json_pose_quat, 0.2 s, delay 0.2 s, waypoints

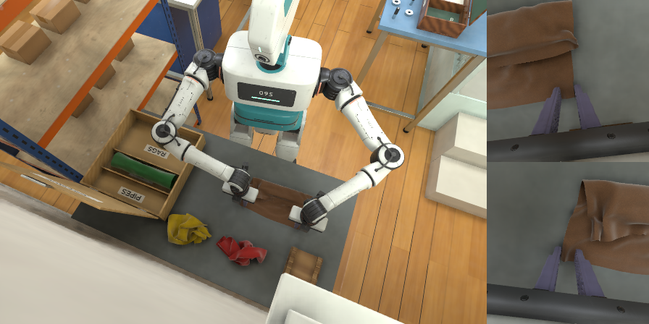R 448 -34 813, 0 0 -100, 18 98 0, 26. L 503 223 813, 0 0 -100, 19 98 0, 26. Base. Camera 771 64 1983, -39 -10 -91, -20 98 -2
{"right": {"position": [0.448, -0.034, 0.813], "rotation": [0.001, 0.092, 0.996, 0.002], "gripper": 0.026}, "left": {"position": [0.503, 0.223, 0.813], "rotation": [0.002, 0.095, 0.995, -0.002], "gripper": 0.026}, "base": [0.000, 0.000, 0.000]}

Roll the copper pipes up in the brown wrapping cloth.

{"right": {"position": [0.448, -0.031, 0.811], "rotation": [-0.002, 0.092, 0.996, 0.001], "gripper": 0.015}, "left": {"position": [0.502, 0.219, 0.809], "rotation": [0.001, 0.095, 0.995, 0.001], "gripper": 0.015}}
